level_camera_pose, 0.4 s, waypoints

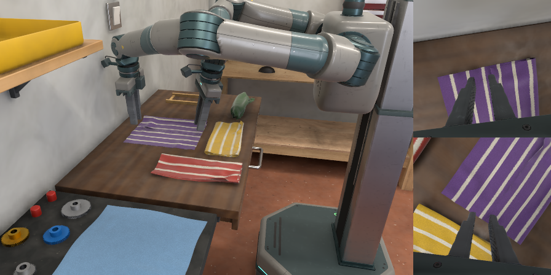R -21 468 1039, -19 97 14, -26 -19 95, 25. L -245 467 1084, 1 99 13, 21 -13 97, 24. Base. Camera 1333, 0 45 89, 100 -1 0
R495617510481597514474481595025 L439617521501599513521487597024 B500500500

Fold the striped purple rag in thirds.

R495616507484598512428481567025 L437616515501599511521489597024
